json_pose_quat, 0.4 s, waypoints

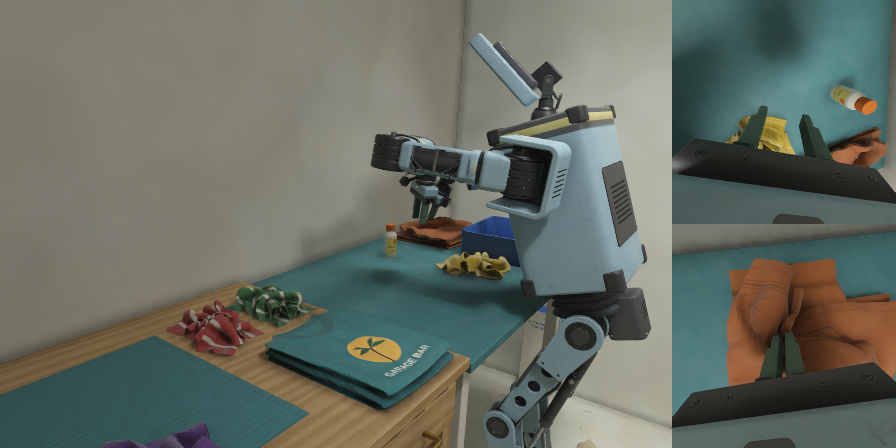R 616 -400 894, 34 0 -94, 14 -99 5, 6. L 444 5 994, 14 -5 -99, 80 -58 15, 46. Base. Camera -391 1504 1381, 60 -76 -24, -78 -62 2
{"right": {"position": [0.616, -0.400, 0.894], "rotation": [0.014, 0.983, 0.072, 0.171], "gripper": 0.006}, "left": {"position": [0.444, 0.005, 0.994], "rotation": [0.056, 0.887, 0.455, 0.053], "gripper": 0.046}, "base": [0.000, 0.000, 0.000]}

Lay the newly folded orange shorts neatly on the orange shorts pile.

{"right": {"position": [0.611, -0.391, 0.881], "gripper": 0.007}, "left": {"position": [0.443, 0.005, 0.994], "rotation": [0.055, 0.888, 0.454, 0.053]}}
